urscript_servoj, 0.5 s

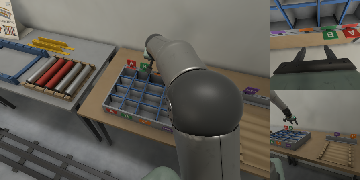R joints -77 36 -16 82 -12 32 36, 371 621 157, 44 36 -82, -63 78 0, 65. Torso joints 439. Base. Camera -28 212 635, 32 50 -80, 84 -54 0
servoj([-1.3457, 0.6310, -0.2758, 1.4307, -0.2011, 0.5569, 0.6289])
rq_move(104)
set_torso([0.439])
set_base([0.000, 0.000, 0.0000])

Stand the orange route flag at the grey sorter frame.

servoj([-1.0906, 0.5020, -0.1847, 1.6347, -0.1534, 0.4268, 0.3961])
set_base([0.000, 0.000, -0.0001])
